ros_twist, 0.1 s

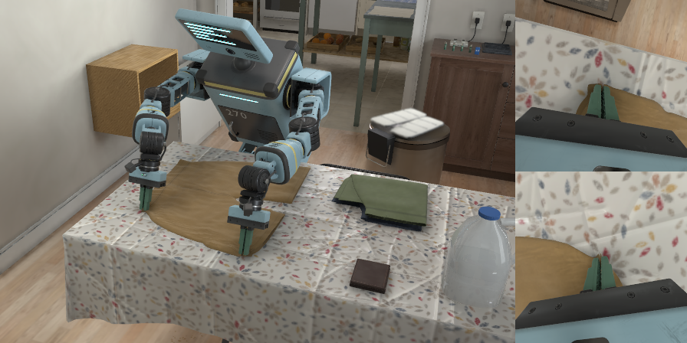R 741 -22 762, 33 5 -94, 16 -99 0, 4. L 786 379 762, 38 8 -92, 18 -98 -1, 3. Base. Camera 1928 1040 1690, -78 -43 -45, -49 87 2

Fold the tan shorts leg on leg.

right_twist: {linear: {x: 0.000, y: 0.000, z: 0.000}, angular: {x: 0.00, y: 0.00, z: 0.00}}
right_gripper: {position: 0.002}
left_twist: {linear: {x: 0.000, y: 0.000, z: 0.000}, angular: {x: 0.00, y: 0.00, z: 0.00}}
left_gripper: {position: 0.000}
cmd_vel: {linear: {x: 0.000, y: 0.000}, angular: {z: 0.00}}
